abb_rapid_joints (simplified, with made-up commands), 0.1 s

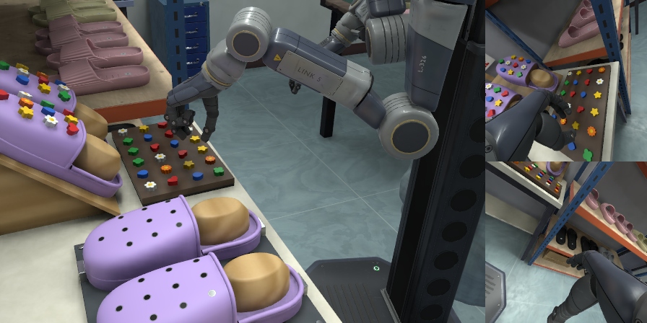R joints 85 -39 16 122 47 -91 -101, 139 -288 12, 0 0 -100, 100 0 0, 96, tips 15 -12 123, 21 106 124, 4 106 125, -13 107 122, -28 104 102. L joints 0 10 -10 106 13 -79 -16, 463 95 89, 0 0 -100, -88 48 0, 27, tips 15 -27 124, 23 -69 125, 6 -68 125, -10 -40 66, -21 -39 59. Torso joints 629. Base. Camera 456 934 523, -8 -86 -51, -100 9 1
T_ROB_R: MoveAbsJ [85.5,-39.1,16.5,122.1,47.0,-91.1,-100.8], v10, fine, tool0;
T_ROB_R: g_MoveTo 96.0;
T_ROB_R: Set_thumb [15.0,-12.0,123.1];
T_ROB_R: Set_index [21.1,105.7,124.2];
T_ROB_R: Set_middle [4.0,106.3,125.3];
T_ROB_R: Set_ring [-12.5,106.7,121.6];
T_ROB_R: Set_little [-28.1,104.4,102.2];
T_ROB_L: MoveAbsJ [-0.4,9.6,-9.8,105.6,12.7,-79.4,-16.3], v10, fine, tool0;
T_ROB_L: g_MoveTo 26.7;
T_ROB_L: Set_thumb [15.0,-26.6,123.9];
T_ROB_L: Set_index [23.3,-68.5,125.3];
T_ROB_L: Set_middle [6.0,-68.1,124.8];
T_ROB_L: Set_ring [-9.8,-40.0,65.6];
T_ROB_L: Set_little [-21.1,-39.3,59.1];
Set_torso [629.3];
Set_base [0.0,0.0,0.0];

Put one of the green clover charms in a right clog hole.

T_ROB_R: MoveAbsJ [85.5,-39.1,16.4,122.1,47.0,-91.1,-100.8], v10, fine, tool0;
T_ROB_L: MoveAbsJ [1.9,6.0,-8.4,108.9,15.1,-80.3,-21.3], v150, fine, tool0;
T_ROB_L: g_MoveTo 20.3;
T_ROB_L: Set_thumb [15.0,-31.6,122.9];
T_ROB_L: Set_index [23.3,-64.5,124.3];
T_ROB_L: Set_middle [6.0,-64.1,123.8];
T_ROB_L: Set_ring [-9.8,-40.0,64.6];
T_ROB_L: Set_little [-21.1,-39.3,58.1];
Set_base [-0.1,0.0,0.0];
